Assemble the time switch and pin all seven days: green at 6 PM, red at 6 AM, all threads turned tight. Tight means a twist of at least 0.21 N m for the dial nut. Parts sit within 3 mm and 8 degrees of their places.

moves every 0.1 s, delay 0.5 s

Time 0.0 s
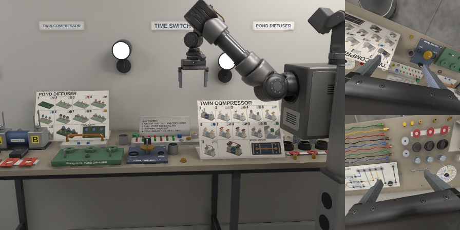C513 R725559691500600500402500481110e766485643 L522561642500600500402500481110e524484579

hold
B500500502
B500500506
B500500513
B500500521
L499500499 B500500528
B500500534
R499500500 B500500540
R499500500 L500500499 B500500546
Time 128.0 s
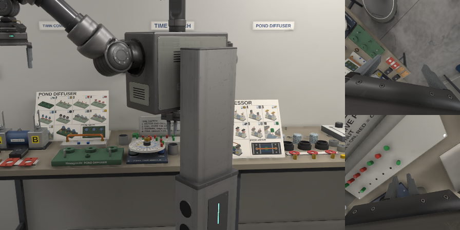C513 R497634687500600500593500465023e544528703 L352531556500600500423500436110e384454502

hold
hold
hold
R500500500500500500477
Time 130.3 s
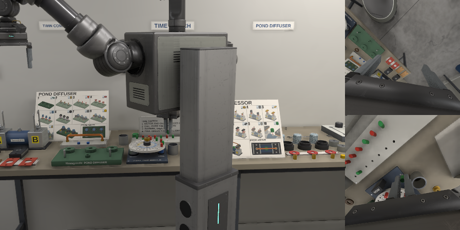C513 R491625668500600501594500465011e532524702 L351531556500600500423500436110e384454503

R486503453
R489512461499500500500
R493518475
R497518488
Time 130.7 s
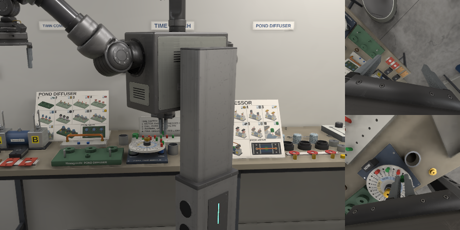C513 R485620647500600500594500465011e512524696 L352531556500600500423500436110e384454503

R499514496
hold
hold
hold
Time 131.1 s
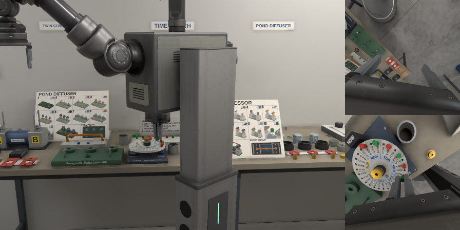C513 R479622629500600500594500465011e492526684 L351531556500600500423500436110e384454503

R500502499
R500505500
R500507500
R500508501
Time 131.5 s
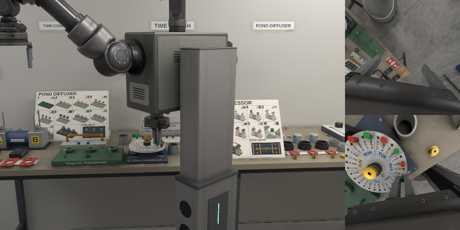C513 R479627628500600500594500465011e489532682 L352531557500600500423500436110e384454503

R500511500
R500515500
R500512500
hold
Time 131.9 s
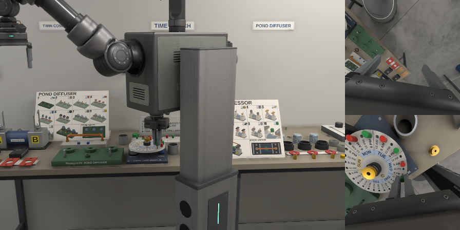C513 R479628627500600500594500465011e489534682 L351531556500600500423500436110e384454503

hold
R500503500
R500501500500500500512
R500500500
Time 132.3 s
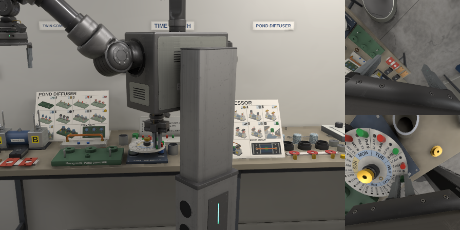C513 R479632627500600500594500465011e490537681 L352531556500600500423500436110e384454503

hold
hold
R500498500
R500488501
R500477504
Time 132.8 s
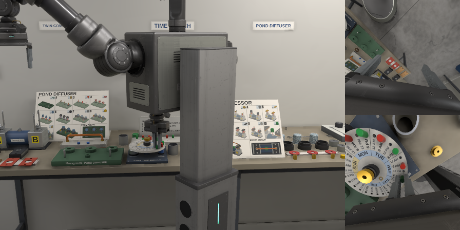C513 R479632627500600500594500465014e490537681 L351531556500600500423500436110e384454503

R499471516500501500500
R498473530
R497482545500502500500e537475526
R496494552500503500500e542483527
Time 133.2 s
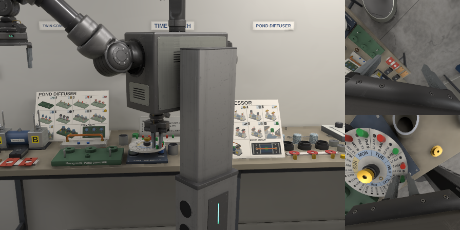C513 R479631627500600500594500465023e490537681 L351531556500600500423500436110e384454503

R496503555500503500500e542492523
R496508555500503500500e540498519
R496509555500503500500
R496510554500503500500
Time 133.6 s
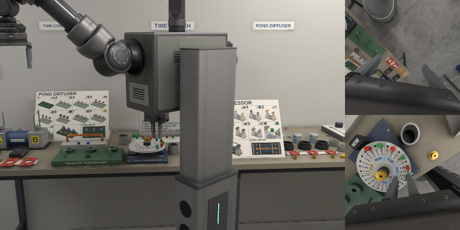C513 R478620636500600500593500464023e494527686 L351531556500600500423500436110e384454503

R496511554501503500500
R496511555501503500500
R496512553500503500500
R496514553500503501500e507503502
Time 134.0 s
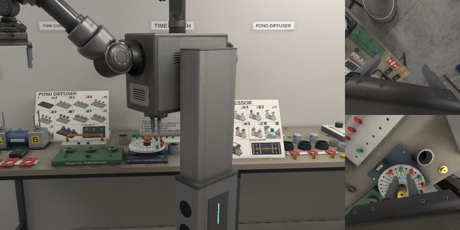C513 R476621658500600500592500460023e511522696 L352531557500600500423500436110e385454503

R496517551501503501500e502506500
R496521548501503501500
R497526534500503500500
R498528520500503500500
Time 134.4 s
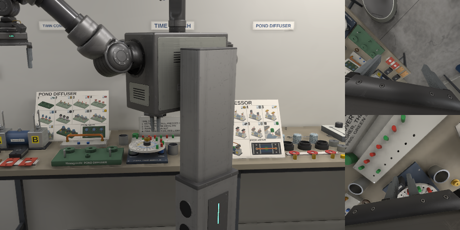C513 R474626680501600500590499456023e521524699 L352531556500600500423500436110e384454503

R499523507501503500500
R500516501
R500508499
hold
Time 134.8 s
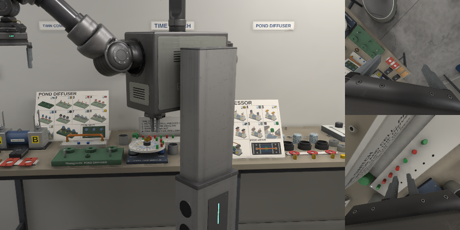C513 R473634701500600499588500452023e523527700 L352531556500600500423500436110e384454502

hold
R500500500500501500500
hold
hold
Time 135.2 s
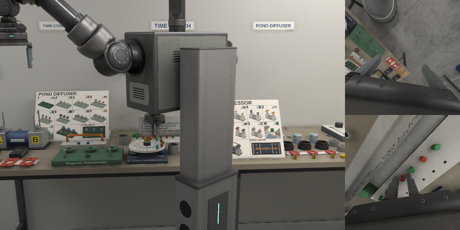C513 R472642704500600500586500449023e520534698 L351531556500600500423500436110e384454502

R500499500500500500477
hold
R500500500
hold
hold
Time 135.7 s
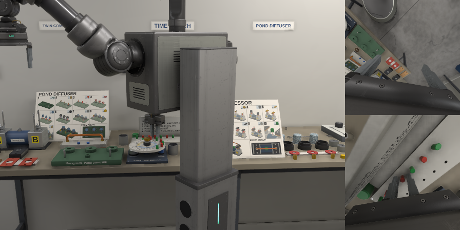C513 R472642704500600500586500449023e520535698 L351531556500600500423500436110e384454502

hold
R500494499
R500483499
R500473491
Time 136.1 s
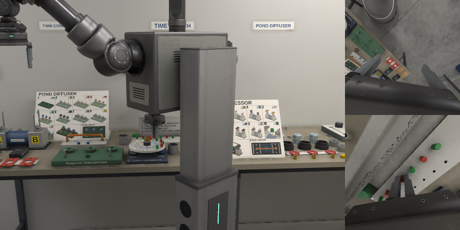C513 R472642704500600500586500449011e520534698 L352531556500600500423500436110e384454503

R499470476500499500500
R500472460500498500500e503481503
R499476451500497500500e496484500
R499481446499497499500e491488498 Le500500500
R498483445499497500500e485491496
R500486444499497500500
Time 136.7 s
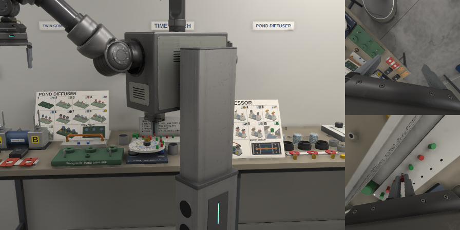C513 R472636703500600500586500449011e522531699 L351531557500600500423500436110e384454503

R498483445500497500500
R499485445500497499500
R499484445500497499500
R499485444499497500500
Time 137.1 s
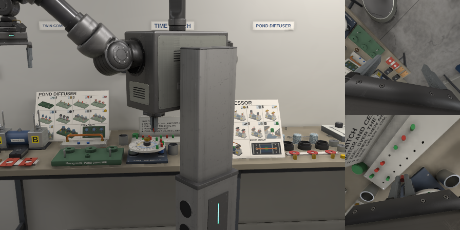C513 R472626684500600501588501452011e521524699 L352531556500600500423500436110e384453502

R499487444499497500500
R499494444499497500500e454498474
R499502444500496500500e451502468
R499513451e454505465
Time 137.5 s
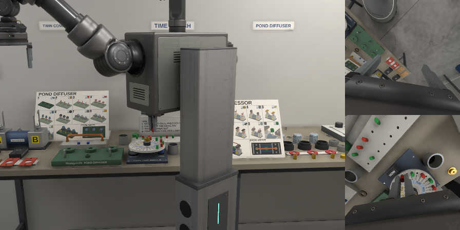C513 R472620662500600501589500455011e512522696 L352531556500600500423500436110e384454503

R499523465500497499500e467515473
R499527481500497500500e482520483
R500523492
R501515498499499500500
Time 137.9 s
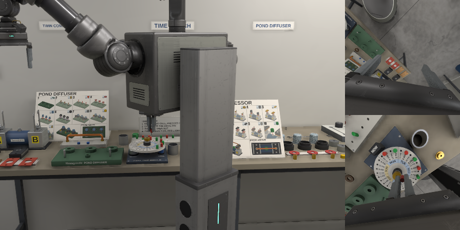C513 R472615639500600500591500459011e496520688 L352531556500600500423500436110e384454503

R501507500
R500501500500499500500
R500499500 L500500499
hold
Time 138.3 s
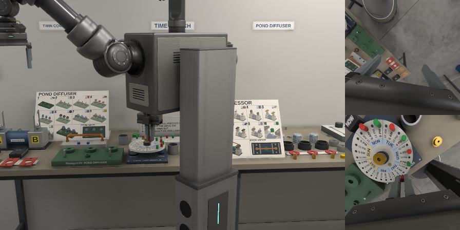C513 R471624623500600501593500464011e481527675 L351531556500600500423500436110e384454503

hold
R501502500
R500505499
R500507499
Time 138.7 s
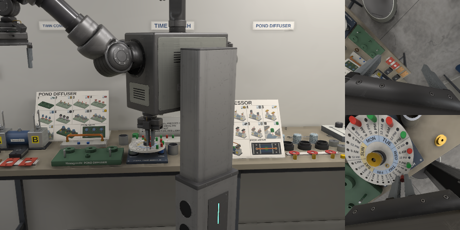C513 R471627623500600500593500464011e482529676 L352531557500600500423500436110e384454503

R500508499
R500512500
R500518500
R500519500
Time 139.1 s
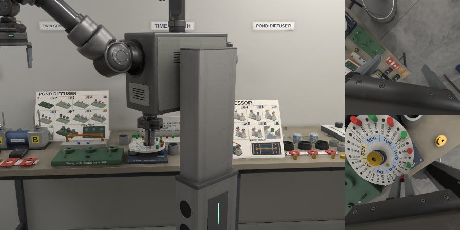C513 R471627623500600500594500465011e482529676 L352531556500600500423500436110e384454503

hold
hold
hold
R500502500
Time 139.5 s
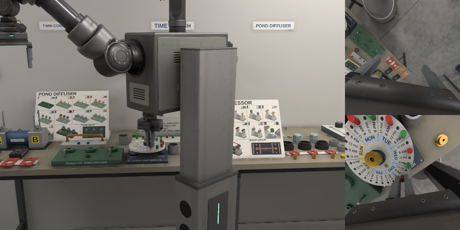C513 R471628623500600501594500465011e482531675 L352531556500600500423500436110e384454503

R500500500500501500512
hold
hold
hold
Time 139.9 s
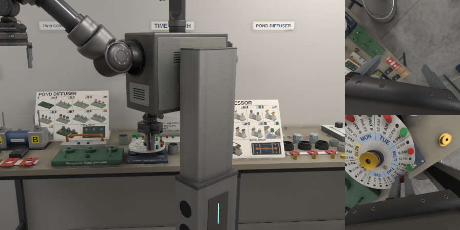C513 R471632623500600500594500465011e482534675 L352531556500600500423500436110e384454503

hold
hold
hold
hold
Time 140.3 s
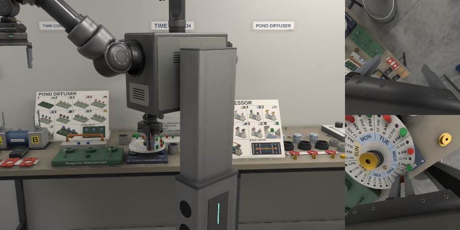C513 R471632623500600500593500464011e482534675 L351531556500600500423500436110e384454503

R500498500
R500488501
R500477503
R498469513
